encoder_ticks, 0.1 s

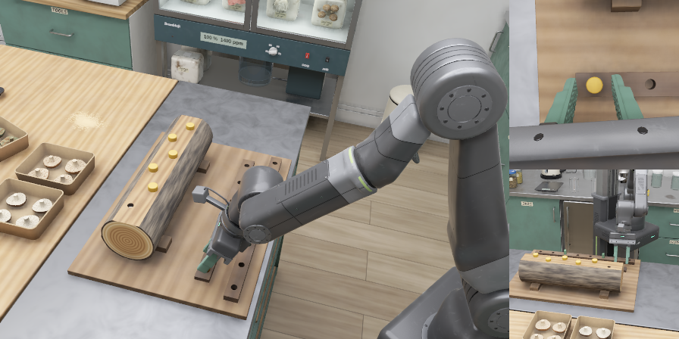R joints 47 36 98 -3 22 6, 375 -438 62, 27 -31 -91, -76 -65 0, 38. Torso joints 451. Camera 773 69 838, -54 -55 -64, -76 65 9
2580,2459,3158,2010,2297,2115,38,451

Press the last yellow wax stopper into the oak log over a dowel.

2581,2478,3159,2009,2278,2116,38,451
